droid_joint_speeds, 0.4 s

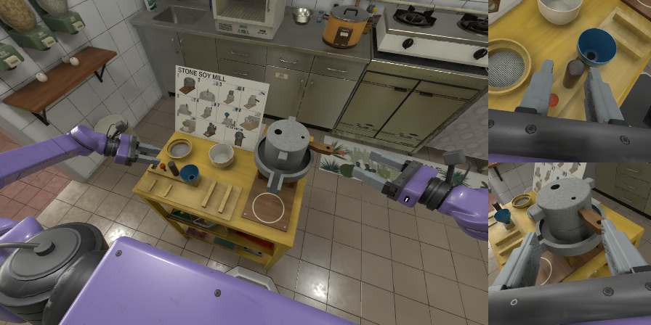R joints 70 91 99 129 139 24 -73, 477 -188 309, 51 80 -31, 84 -54 0, 70. L joints 69 101 81 96 137 63 -119, 417 453 148, 40 -68 -62, -86 -51 0, 38. Torso joints 821. Base. Head 18 56. Camera 118 22 725, 53 17 -83, 31 -95 0

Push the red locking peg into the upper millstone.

[0.00, 0.00, 0.00, 0.00, 0.01, 0.00, -0.02, 0.26, 0.01, -0.12, -0.22, -0.24, 0.24, -0.01, -0.27, 0.60, 0.000, 0.000, 0.000, 0.000, 0.00, 0.00]
